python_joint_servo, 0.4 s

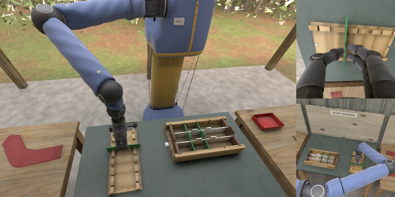R joints 95 61 -115 104 -66 -6 132, 716 -463 898, 7 0 -100, 100 0 7, 8, tips 0 -16 177, 15 15 178, -15 15 178. Torso joints 798. Base. Camera 1087 -394 1605, -69 11 -71, 14 99 2
arm.servo_j([1.652, 1.057, -2.003, 1.807, -1.157, -0.099, 2.298])
arm.gripper.move(0.008)
arm.move_thumb(0.000, -0.016, 0.177)
arm.move_index(0.015, 0.015, 0.178)
arm.move_middle(-0.015, 0.015, 0.178)
torso.move(0.798)
base.move(0.000, 0.000, 0.000)

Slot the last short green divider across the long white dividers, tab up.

arm.servo_j([1.647, 1.057, -2.003, 1.807, -1.151, -0.103, 2.297])
arm.gripper.move(0.000)
arm.move_thumb(0.000, -0.012, 0.177)
arm.move_index(0.015, 0.011, 0.178)
arm.move_middle(-0.015, 0.011, 0.178)
